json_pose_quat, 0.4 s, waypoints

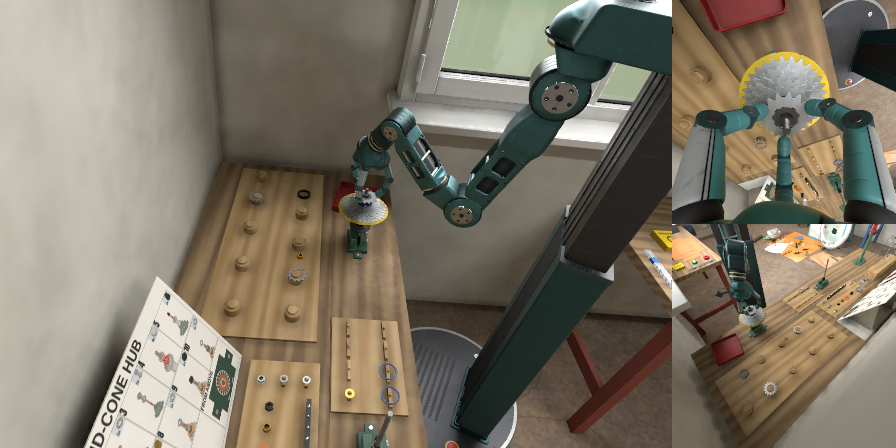R 426 5 200, -3 5 -100, -86 50 5, 52, tips 0 -30 151, 32 18 153, -31 18 153. Base. Camera 148 937 914, 27 -70 -66, -89 -44 11
{"arm": {"position": [0.426, 0.005, 0.200], "rotation": [0.001, -0.499, 0.866, 0.031], "gripper": 0.052, "thumb": [0.000, -0.030, 0.151], "index": [0.032, 0.018, 0.153], "middle": [-0.031, 0.018, 0.153]}, "base": [0.000, 0.000, 0.000]}

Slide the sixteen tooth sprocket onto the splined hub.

{"arm": {"position": [0.427, 0.005, 0.194], "rotation": [-0.012, -0.499, 0.866, 0.003], "gripper": 0.037, "thumb": [0.000, -0.019, 0.147], "index": [0.010, 0.006, 0.145], "middle": [-0.010, 0.006, 0.145]}}
